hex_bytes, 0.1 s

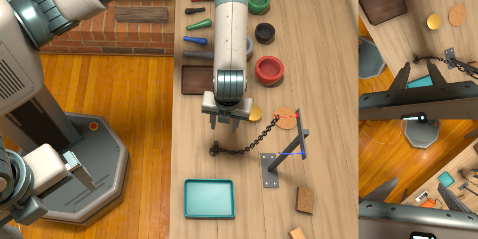R -205 572 96, 0 100 0, 79 0 61, 128. L 151 929 403, 9 100 0, 97 -8 -23, 52. Camera 1862, 1 91 42, 100 -1 0

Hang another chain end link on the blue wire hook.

8008008008008008000007FB7F489383181879E92A
